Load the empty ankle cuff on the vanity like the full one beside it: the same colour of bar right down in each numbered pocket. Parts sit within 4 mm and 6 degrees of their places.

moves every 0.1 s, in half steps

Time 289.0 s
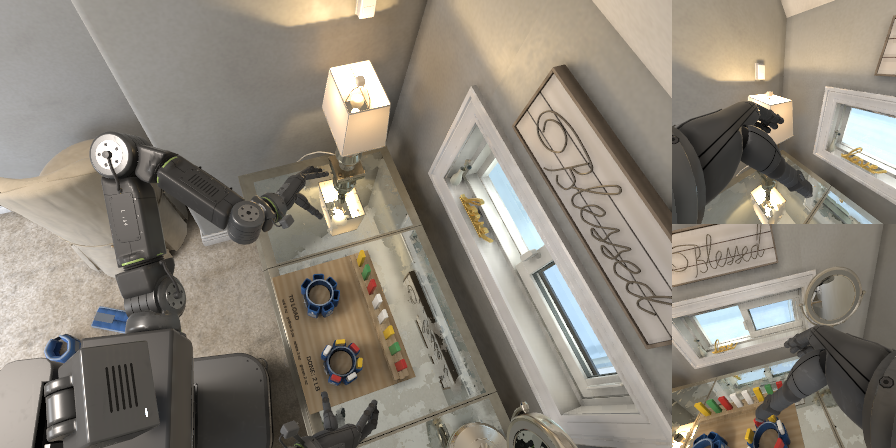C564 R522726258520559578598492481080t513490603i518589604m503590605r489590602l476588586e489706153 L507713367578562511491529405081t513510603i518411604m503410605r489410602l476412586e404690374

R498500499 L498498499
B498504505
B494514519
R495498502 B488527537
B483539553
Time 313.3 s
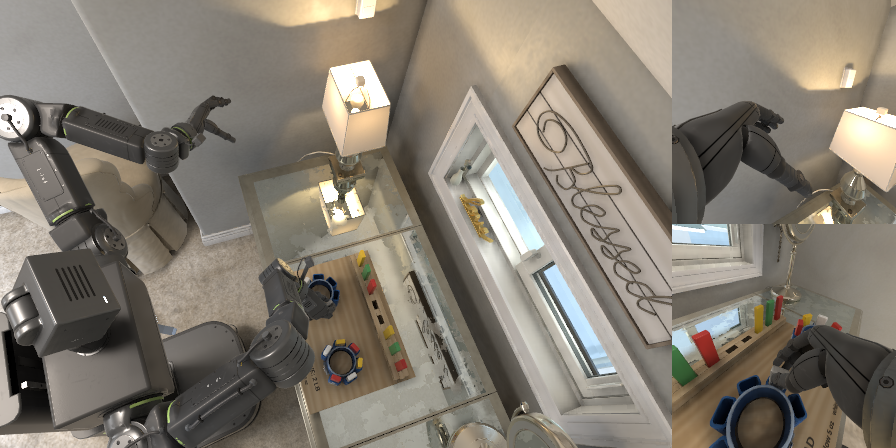C564 R515790323543587526553500415007t512529605i520548605m505549606r492536547l482535542e489703277 L450714417571562533519529406081t513510603i518411604m503410605r489410602l476412586e349690393

R498514499
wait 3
Rt502511497i499496499m500494498
R499498497t501504499i500499500m500498499
R499496497t500499500i500501500m500501500
R499492497t500499500i500501500m500501500
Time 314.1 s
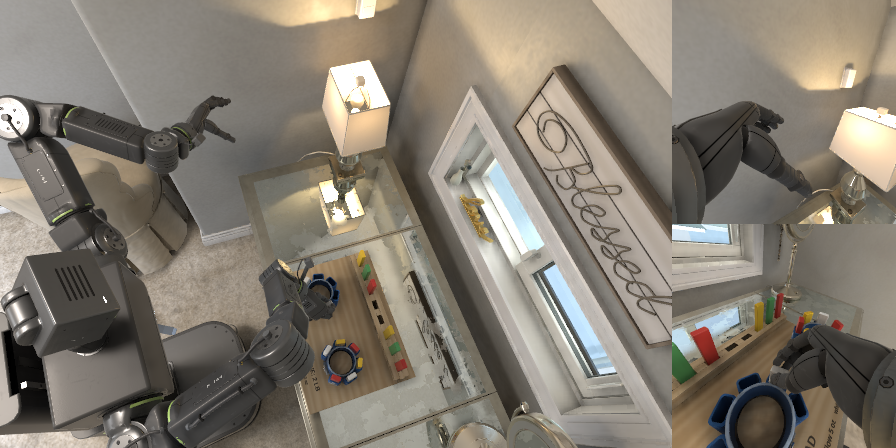C564 R515791323543587526553500415009t512528605i520549605m505550606r492536547l482535542e489704278 L450714417571562533519529406081t513510603i518411604m503410605r489410602l476412586e349690394

R499478497500498500500t500498500i500502500m500502500
R499462497500494500500t500498500i500503500m500502500
R505446494500482500500t500494500i500506500m500506500r500499501l500500501
R512440490500468500500t500491499i500510500m500510499r500499504l501498502
R529444484500458500500i500508500r500499503l500499503
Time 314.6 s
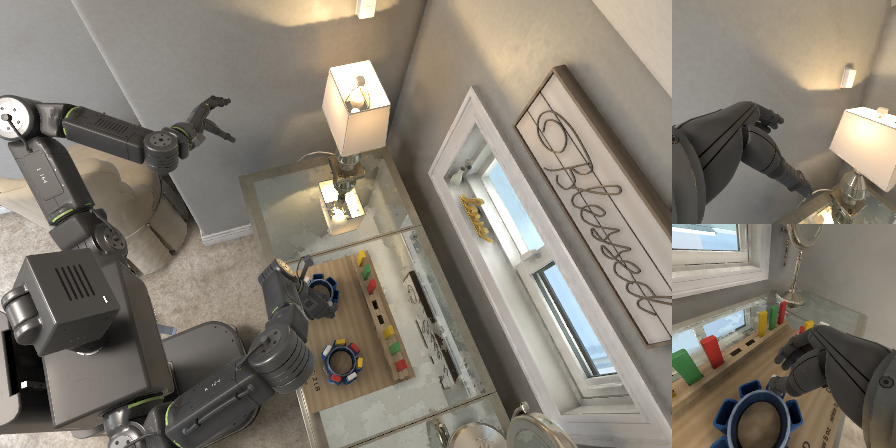C564 R515786323541587528557500418017t512524605i520554605m505554606r492536548l482535543e489698273 L450714418571562533519529406081t513510603i518411604m503410605r489410602l476412586e349690394

R543456478502454501500m500505499r500499505l501498504
R555472473502452501500r500499504l500499505e525476414
R561484469500452500500r500499504e532498404
R564494468500452500500e538518398
R566498469500452500500r500500502l500500501e536530393
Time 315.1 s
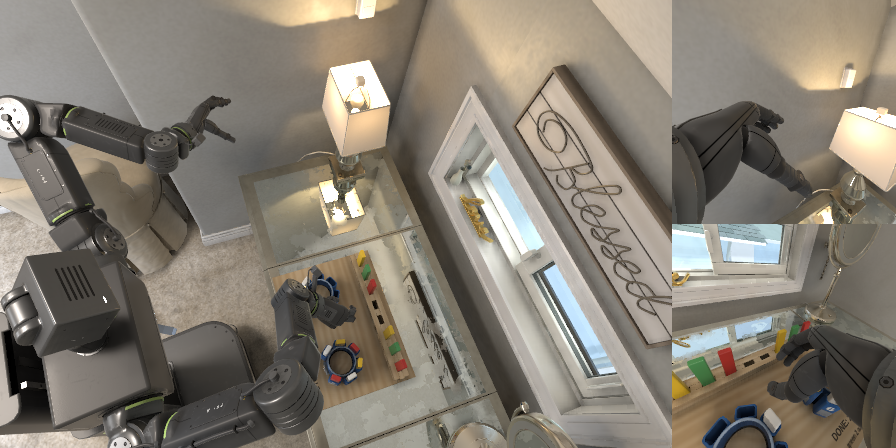C564 R524779319530587540580500440030t512518604i520560605m505561605r492534554l482532549e494694256 L450714417571562533519529406081t513510603i518411604m503410605r489410602l476412586e349690394

R568500470501452498500e533538391
R569502468501452498500e527542392
R569502468501452498500e520542398
R569504468500452500500e515544404
R569504468502452501500e510548413
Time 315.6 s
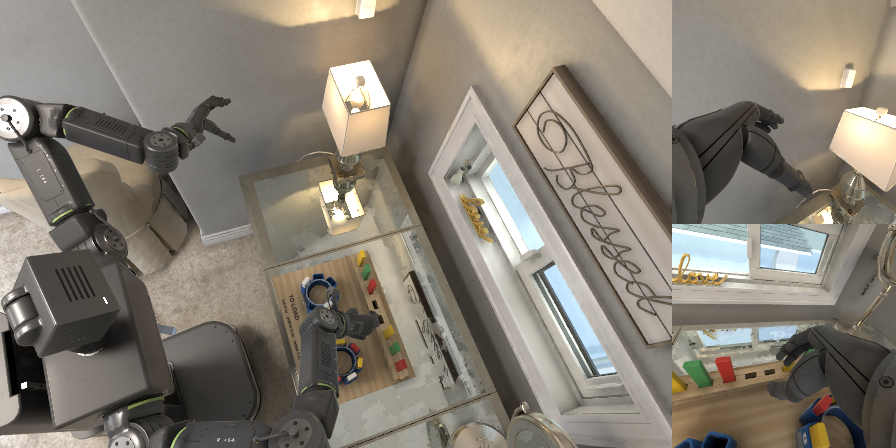C564 R537779314515587547595500469030t512518604i520560605m505561605r492534556l482532550e499701236 L450713417571562533519529406081t513510603i518411604m503410605r489410602l476412586e349690393

R569504468502452501500e505546421
R569504468503452499500e502538440
R569506468501452498500e501534455
R565514471501452498500e502524479
R560522473503452499500e504518500
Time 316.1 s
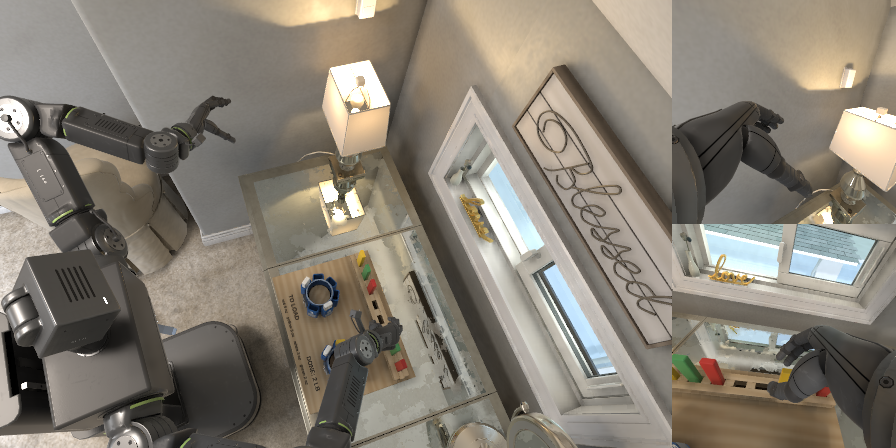C564 R552781308496587549600501506030t512518604i520560605m505561605r492534556l482532550e500709224 L450713417571562533519529406081t513510603i518411604m503410605r489410602l476412586e349690393

R549532480503456499500e506518514
R537536486504464497500e508528515
R522526493502476496500
R512516495
hold
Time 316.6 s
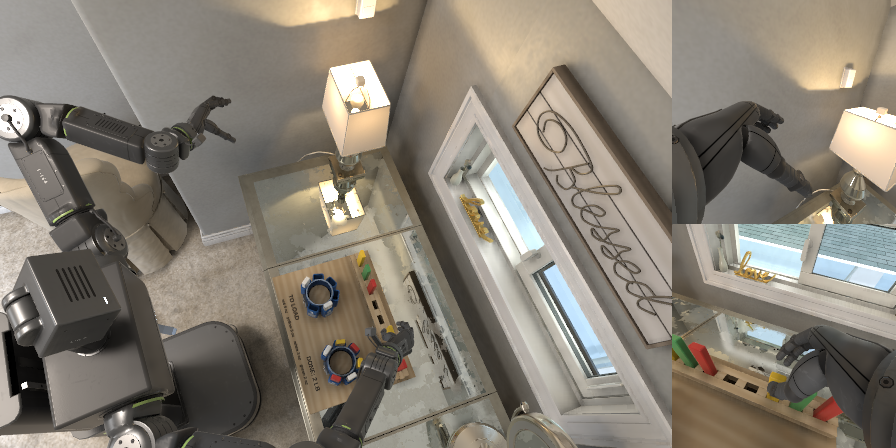C564 R558787305485586548596501528030t512518604i520560605m505561605r492534556l482532550e501713226 L450713417571562533519529406081t513510603i518411604m503410605r489410602l476412586e349690393

hold
hold
hold
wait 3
R496498500
hold
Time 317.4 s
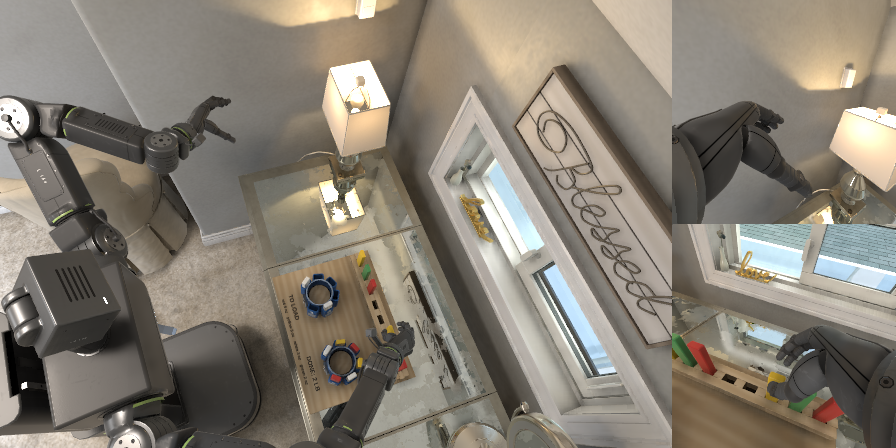C564 R559787305485587548596501529030t512518604i520560605m505561605r492534556l482532550e501714226 L450713417571562533519529406081t513510603i518411604m503410605r489410602l476412586e349690393

hold
hold
hold
R496512500501500498500t500504500i500496500m500495500e502512501
R497524501e504524502
R497532501e504534500
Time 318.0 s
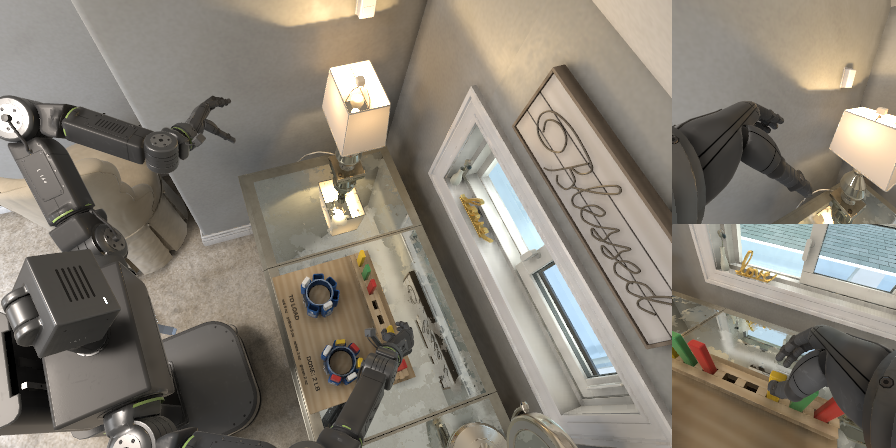C564 R558789305485587548596500529025t512520604i520558605m505557605r492534556l482532550e502715226 L450713417571562533519529406081t513510603i518411604m503410605r489410602l476412586e349690393

R497532501t500503500i499496500m500495500e504536500
R498526499t500503500i500496500m500495500e503530499
R496520498e503526499
R496512498t500503500i500496500m500495500e502524496
R498506499t500503500i500496500m500495500e499520493
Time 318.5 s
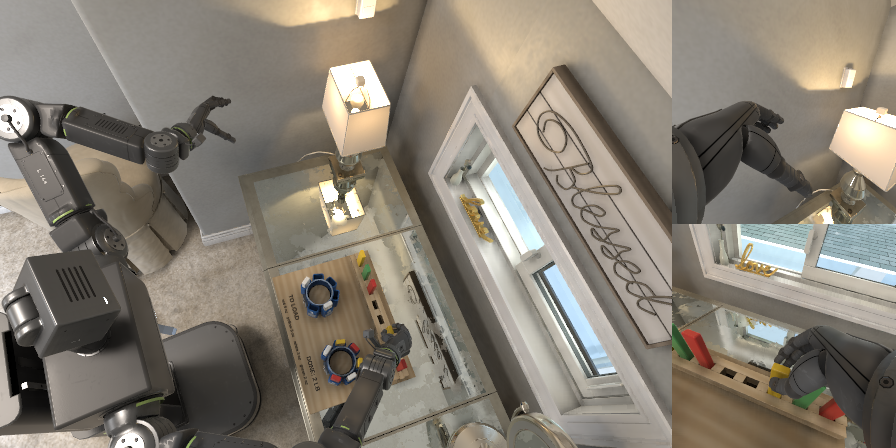C564 R558794306485587548596500529015t512524604i520553605m505551605r492534556l482532550e502720225 L450713417571562533519529406081t513510603i518411604m503410605r489410602l476412586e349690393

Rt500503500i500496500m500495500
Rt500504500i500496500m500495500
Rt500499500i500496500m501500500
Ri500496500m500501499
Ri500495500m500501499
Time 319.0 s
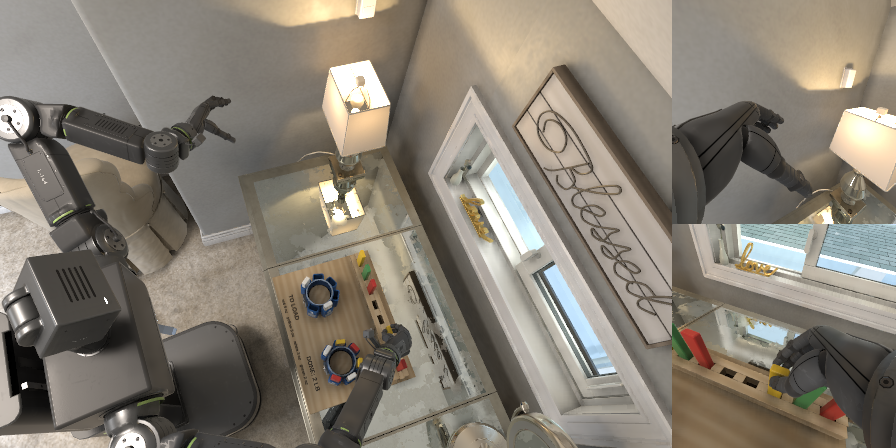C564 R558794306486586548596500529011t513524604i520547605m506548606r492534556l482532550e502722225 L450713417571562533519529406081t513510603i518411604m503410605r489410602l476412586e349690393

Rt500507499i499499500m500496499
Rt501513497i499498498m500493498r500500498l500501499
R496496498t502517495i498496497m499492497l501500498
R496478498t502514496r500500497e498498490
R496456498i499494498m499492497l501501498e494496477
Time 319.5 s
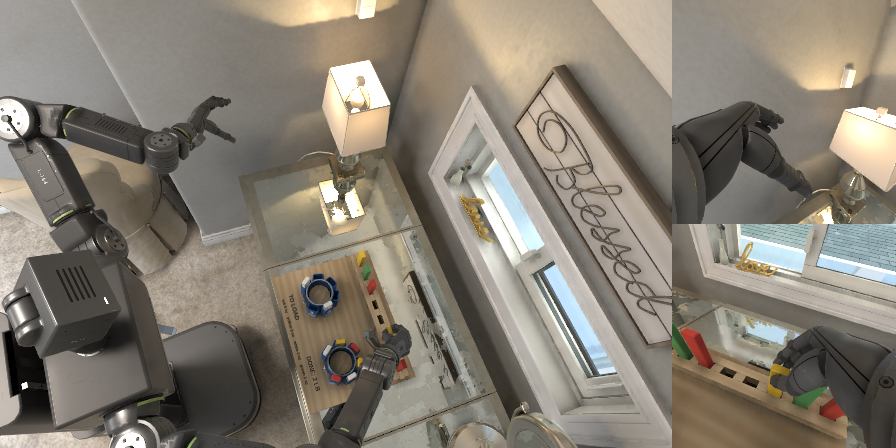C564 R558794306485587548596500529007t513527604i520547605m505547605r492534554l482533548e502722224 L450713417571562533519529406081t513510603i518411604m503410605r489410602l476412586e349690393

R496426498501502498500i499494498r500500498l501500498e494488472
R494404499500506500500t501513496r499500498
R487382502500514500500r499500498l500500498
R477370510500520500500
R451380528500526500500r500500498l500500498
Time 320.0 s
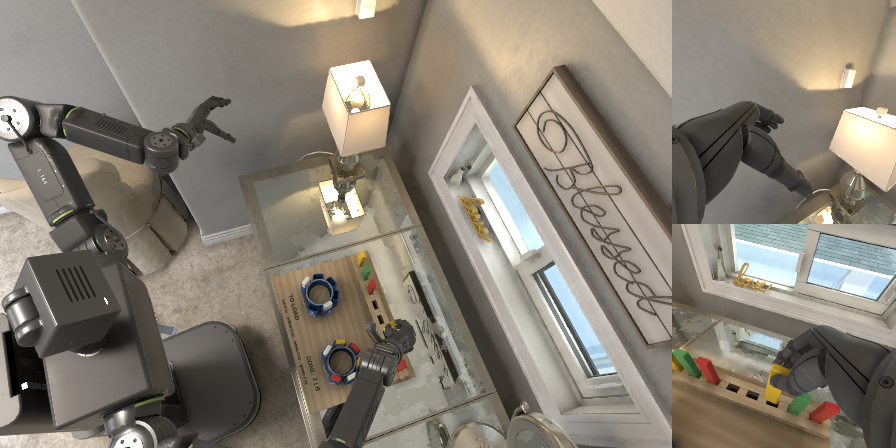C564 R557776306489587549597500523007t513527604i520547605m505547606r491534551l482533545e500715219 L450713417571562533519529406081t513510603i518411604m503410605r489410602l476412586e349690393

R422402549500528500500
R397436568500530500500
R380466577501530498500m500492496r500501498l500501499
R376486581501528498500
R377496580503528499500e509482582
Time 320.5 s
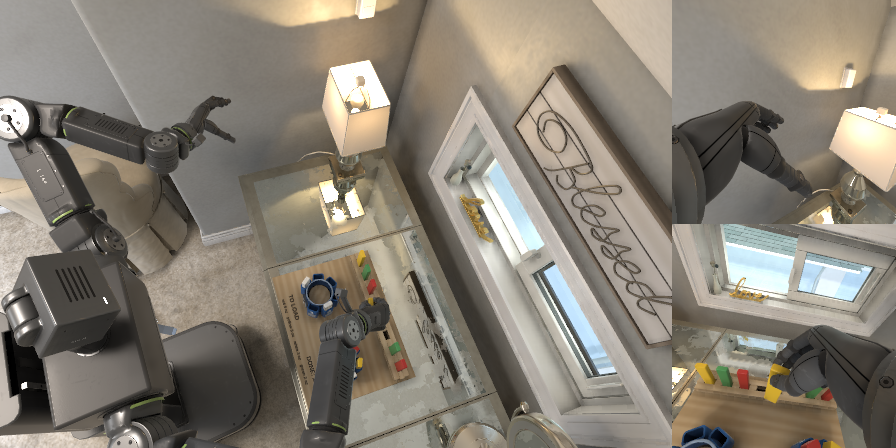C564 R539763318499587549600499503007t513527604i520547605m506546606r492534548l482534544e500707224 L450713417571562533519529406081t513510603i518411604m503410605r489410602l476412586e349690393

R385504573502526501500e508486588
R399514562502522501500e503484592
R427530545502516501500e502494578
R454540528500512500500
R477534510
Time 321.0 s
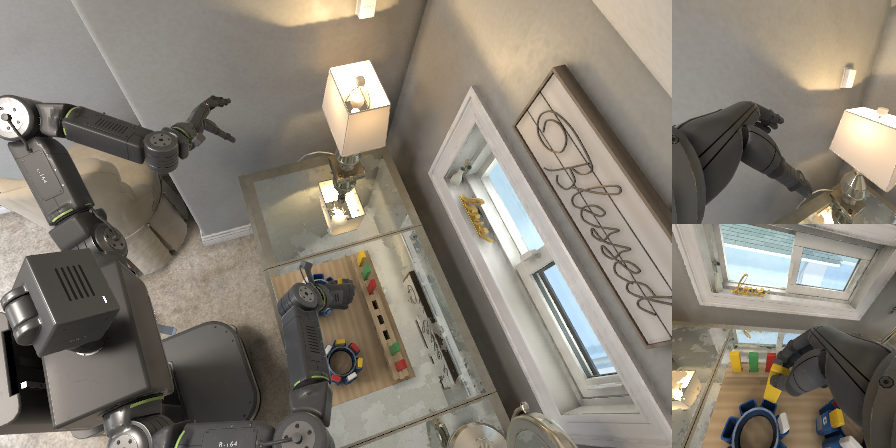C564 R521767331506586550599499489007t513527604i520547605m506546606r492534548l482534543e501705240 L450714418571562533519529406081t513510603i518411604m503410605r489410602l476412586e349690394

R490520502
hold
hold
hold
hold
R503504495
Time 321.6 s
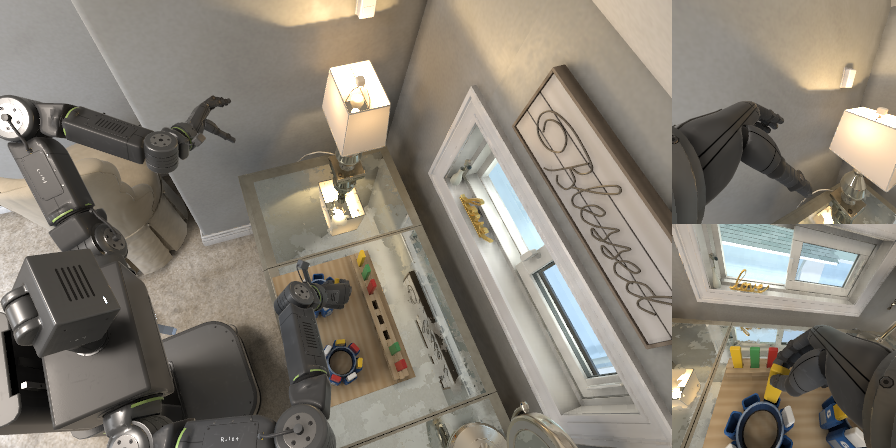C564 R520770331507587549599500487007t513527604i520547605m506546606r492534548l482534543e501706242 L450714417571562533519529406081t513510603i518411604m503410605r489410602l476412586e349690394

R506510492
R506516492500502500500i499495498m498491495r500501499l500501499
R504520493
R500524496
R499526497
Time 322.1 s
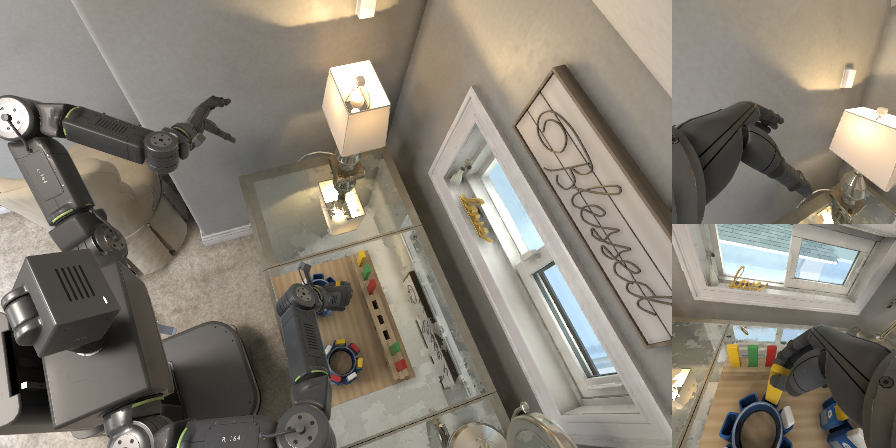C564 R521772331507587549599500487007t513527604i520547605m504546605r492535547l482535543e501708242 L450714417571562533519529406081t513510603i518411604m503410605r489410602l476412586e349690394

R499528497
R499524497
R499518497
hold
hold
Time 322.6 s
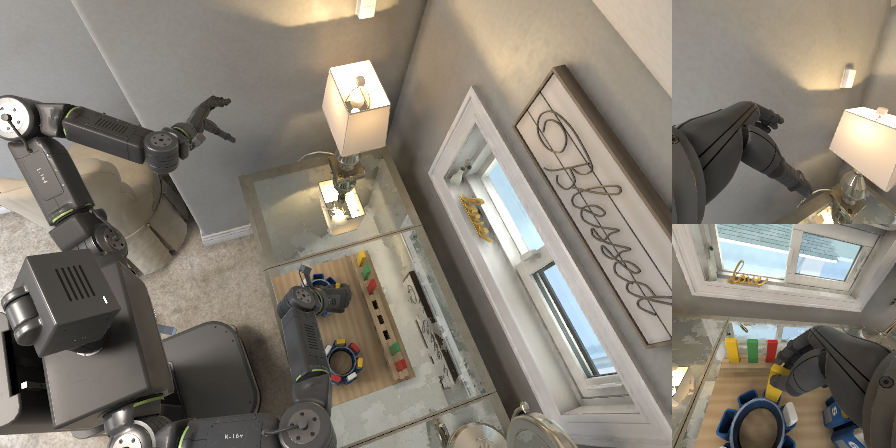C564 R521778331507587549599500486007t513526604i520547605m504546605r492535547l482535542e502711243 L450714417571562533519529406081t513510603i518411604m503410605r489410602l476412586e349690394

hold
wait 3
R500496496t499513496r500501500
hold
hold
hold
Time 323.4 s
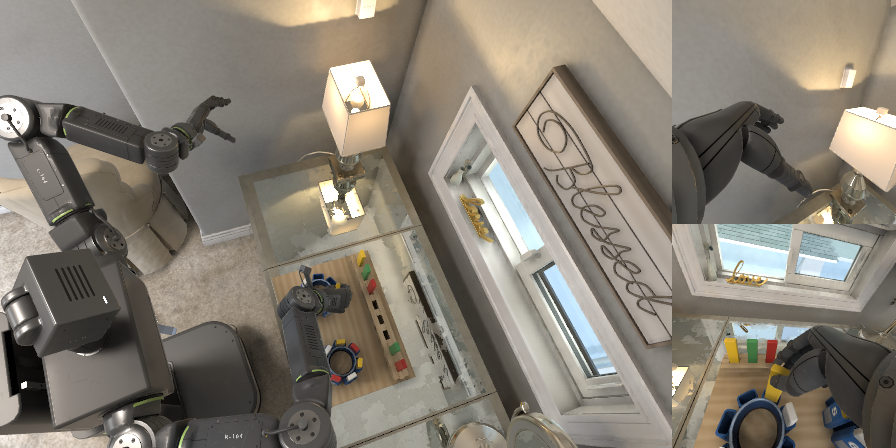C564 R521778330507587549599500486007t512526604i520547605m504546605r492536547l482535542e502711243 L450714417571562533519529406081t513510603i518411604m503410605r489410602l476412586e349690394

R498518499
R500538500
R499558502
R499566502
R498562499
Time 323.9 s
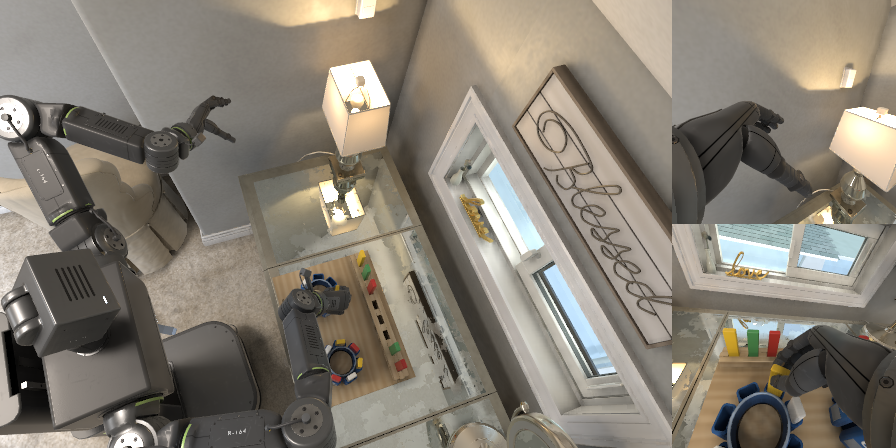C564 R521785331507587549599500487007t512526604i520547605m504546605r492536547l482535542e503716245 L450714418571562533519529406081t513510603i518411604m503410605r489410602l476412586e349690394

R499552497
R499536497
R499522497
R499512497
hold
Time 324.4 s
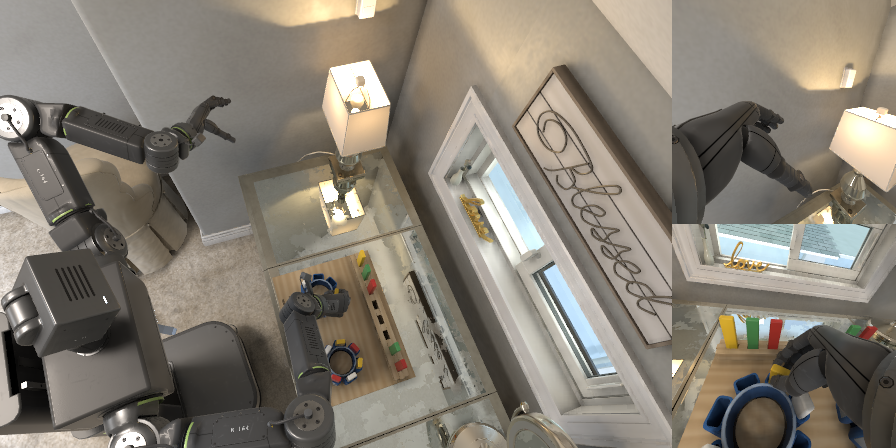C564 R522793331507587549599500486007t512526604i520547605m504546605r492536547l482535542e503721246 L450714417571562533519529406081t513510603i518411604m503410605r489410602l476412586e349690394

hold
hold
Rt500510497i499497499m500493496
R499496497t500503499i500499500m500498499
Rt500499500i500501500m500501500
R499490497t500499500i500501500m500501500
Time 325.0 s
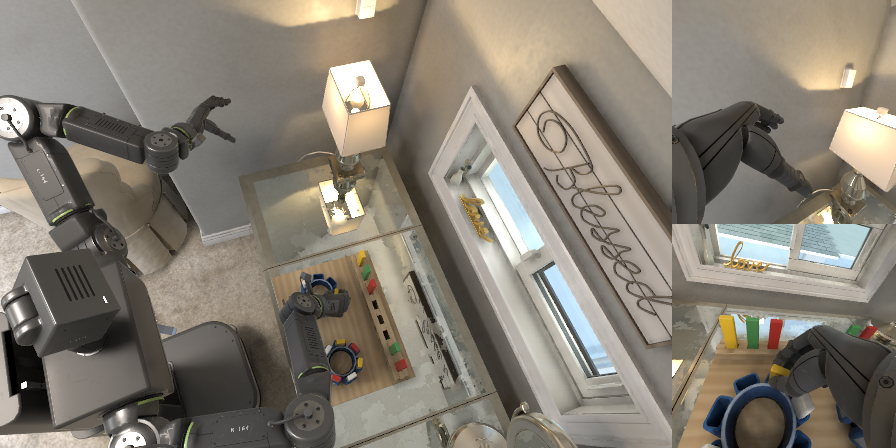C564 R522793331507587549599500486010t512525605i520548605m504547605r492536547l482535542e503721246 L450714417571562533519529406081t513510603i518411604m503410605r489410602l476412586e349690394

R499476497t500498500i500502500m500502500
R499460497502498501500t500498500i500503500m500502500e498470490
R506442489502494501500t500495500i500507500m500507500r500499501l500500501
R516432479500488500500t500492500i500511500m500512500r500500503l501498502
R539438455500484500500t501495500m501511500r500499503l500499503
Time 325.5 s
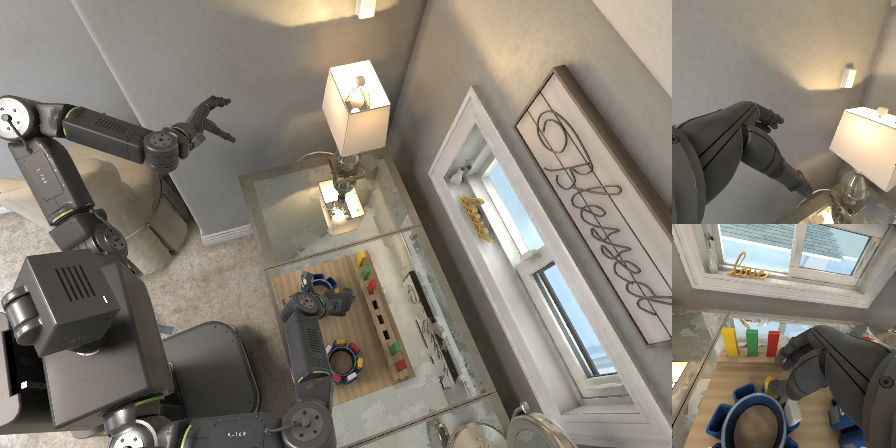C564 R523784330505587550600500490025t512518605i520556605m504556605r492536549l482534544e503716243 L450714418571562533519528406081t513510603i518411604m503410605r489410602l476412586e349690393

R561454431500480500500t501498500r500498504l501498504
R581474411500478500500r500498505l500499505
R589488400500478500500i500501500
R593496396500478500500r500500503
R596498395501476498500l500500501e481516404
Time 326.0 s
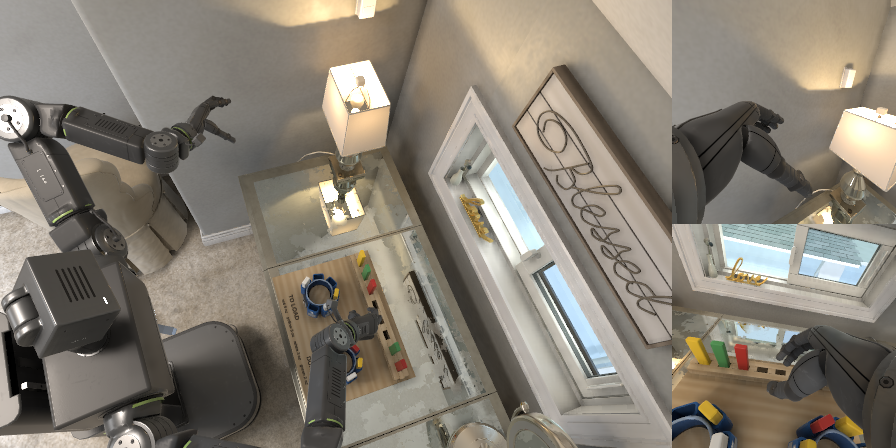C564 R539780312497587550600500505030t513518605i520560605m505561605r492534555l482533549e501712224 L450713417571562533519529406081t513510603i518411604m503410605r489410602l476412586e349690393

R596500395502476501500l500500501e481526416
R594502394500476500500e482532427
R594500394500478500500e483532441
R592502399501478498500
R583510411502480496500
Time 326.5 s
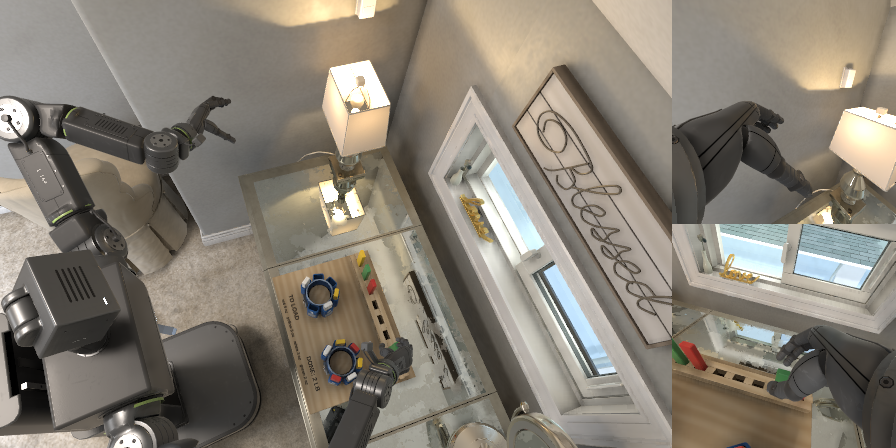C564 R557781292488587549598501521030t513518605i520560605m505561605r492534555l482532550e497717209 L450713417571562533519529406081t513510603i518411604m503410605r489410602l476412586e349690394

R571518425502482496500
R549532445501486498500
R530540464501488498500
R515532481
hold
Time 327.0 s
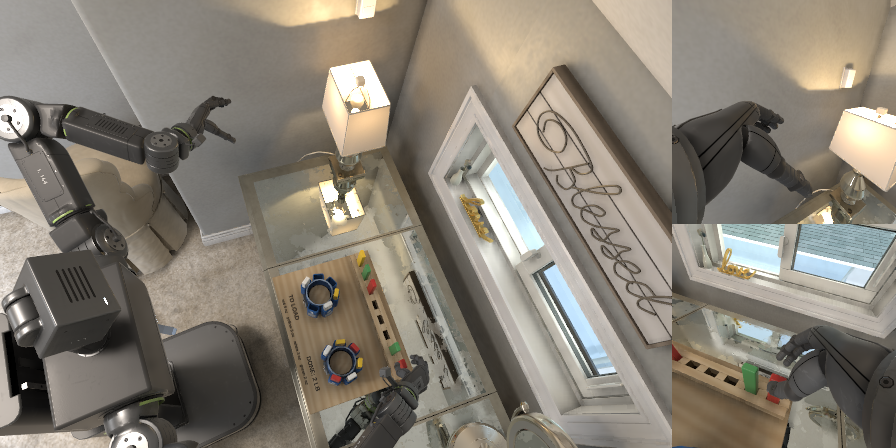C564 R566787283485586549596500529030t513518605i520560605m505561605r492534555l482532550e497725207 L450713417571562533519529406081t513510603i518411604m503410605r489410602l476412586e349690393

hold
R498502499
hold
hold
R497512501498500499500t500505500i500496500m500495500
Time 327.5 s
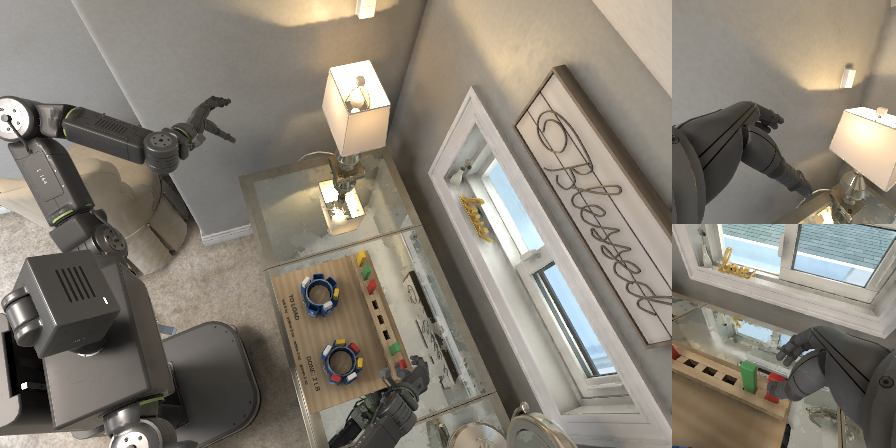C564 R566787283485586548596500530030t513518605i520560605m505561605r492534555l482532550e497726207 L450713417571562533519529406081t513510603i518411604m503410605r489410602l476412586e349690393

R496524500497500501500
R496532500t500505500i500496500m500495500
R496532500t500505500i500495500m500494500
R497526501t500504500m500495500
R498520499t500504500i500495500m500494500
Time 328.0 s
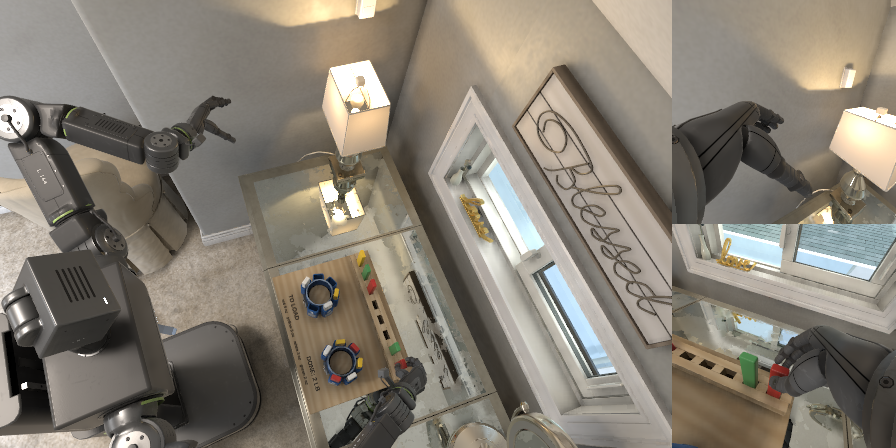C564 R566793283485587547596501530015t513525605i520553605m505552606r492534555l482532550e497729209 L450713417571562533519529406081t513510603i518411604m503410605r489410602l476412586e349690393

R498512499t500505500i500495500m500494500
R498506499t500505500i500495500m500494500
Rt500501500i500495500m500499500
Rt500502499i500499500m500498499
Rt500508498i499498499m500496498
